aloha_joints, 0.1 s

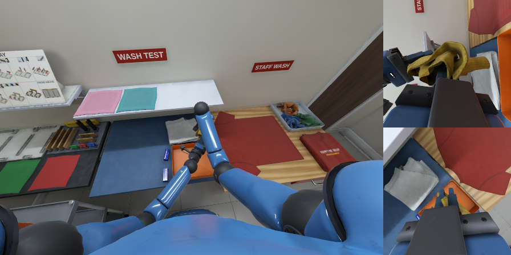R joints -13 27 92 -21 -102 39, 632 -167 1116, 32 -28 -91, -55 -83 6, 10. L joints -41 3 85 -70 -15 -32, 558 -130 1068, 88 -45 -13, -1 26 -97, 7. Torso joints 842. Base. Head -6 52. Camera 105 -8 1761, 61 -7 -79, -11 -99 0
[-0.717, 0.056, 1.475, -1.216, -0.258, -0.563, 0.08, -0.227, 0.468, 1.599, -0.361, -1.786, 0.673, 0.10, 0.842, 0.000, 0.000, 0.000, -0.106, 0.906]

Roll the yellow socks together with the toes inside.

[-0.709, 0.058, 1.495, -1.110, -0.252, -0.530, 0.00, -0.229, 0.472, 1.633, -0.371, -1.787, 0.660, 0.05, 0.842, 0.000, 0.000, 0.000, -0.105, 0.908]
